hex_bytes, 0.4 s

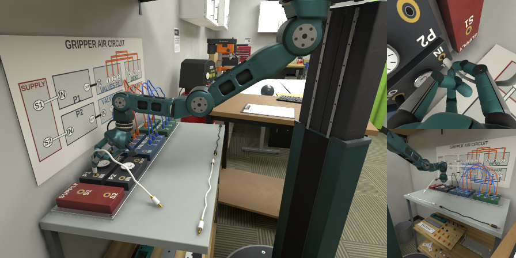R -339 406 706, -63 69 -36, -64 -73 -26, 17, tips 0 29 105, 9 5 150, -10 5 150. Base. Camera 1350, 0 36 93, 100 0 0

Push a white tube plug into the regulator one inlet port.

7F274A8A4800800800FBD800800800800800800800800800800800800
